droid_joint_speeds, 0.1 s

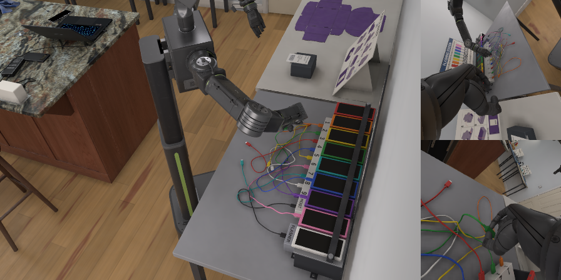R joints 91 76 -124 112 121 -39 -97, 384 -264 114, 21 5 -98, -20 98 0, 2, tips 15 28 91, 16 48 92, 6 38 53, -9 35 48, -18 35 43. L joints 99 76 -94 130 112 -54 -59, 400 180 316, 34 -6 -94, 18 98 0, 15, tips 14 -20 91, 14 -59 92, 6 -37 62, -8 -34 56, -17 -33 50. Torso joints 859. Base. Camera -87 -1458 1370, 8 70 -71, 97 -22 -11

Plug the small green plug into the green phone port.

[-0.03, 0.42, 0.02, -0.03, -0.33, 0.42, 0.72, 1.00, 0.000, 0.000, 0.000, 0.000, 0.000, 0.000, 0.000, 0.000, 0.000, 0.000, 0.000, 0.000, 0.000, 0.000, 0.000, 0.00, 0.00, 0.00, 0.00, 0.00, 0.00, 0.00, 0.81, 0.000, 0.000, 0.000, 0.000, 0.000, 0.000, 0.000, 0.000, 0.000, 0.000, 0.000, 0.000, 0.000, 0.000, 0.000, 0.000, 0.000, 0.000, 0.00]
